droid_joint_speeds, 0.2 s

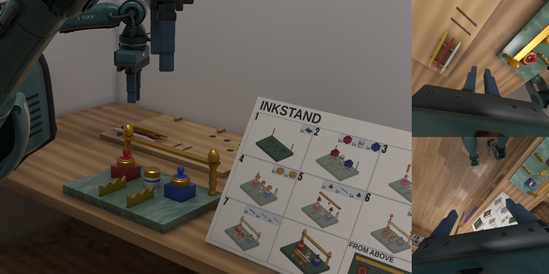R joints 147 33 -105 102 -40 99 -114, 332 -117 401, 0 0 -100, 0 100 0, 110. L joints 71 96 -64 105 -86 97 -13, 337 504 166, 0 -1 -100, -40 -92 1, 18. Torso joints 370. Base. Camera 213 -1132 613, 17 93 -32, 98 -17 3

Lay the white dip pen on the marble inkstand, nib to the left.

[0.00, 0.00, 0.00, 0.00, 0.00, 0.00, 0.00, 0.00, -0.09, -0.02, 0.04, -0.88, -0.12, -0.02, -1.80, 0.84, 0.000, 0.000, 0.000, 0.00]
